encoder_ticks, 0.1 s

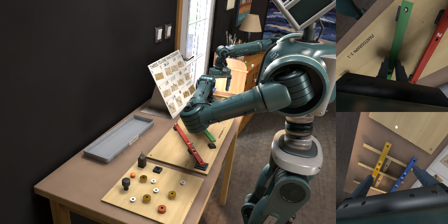R joints 78 80 -89 110 -96 80 -100, 389 -399 104, 1 0 -100, 76 65 0, 110. L joints 61 8 -81 97 62 -97 34, 367 -42 50, 0 0 -100, 77 64 0, 19. Torso joints 493. Base. Camera 102 1058 642, 33 -84 -43, -92 -39 4
2934,2957,1032,3296,955,2956,912,110,2737,2143,1125,3151,2749,947,2438,19,493,0,0,2048

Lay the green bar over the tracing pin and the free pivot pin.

2934,2957,1032,3296,955,2956,912,110,2735,2141,1122,3147,2745,951,2437,0,493,0,0,2048
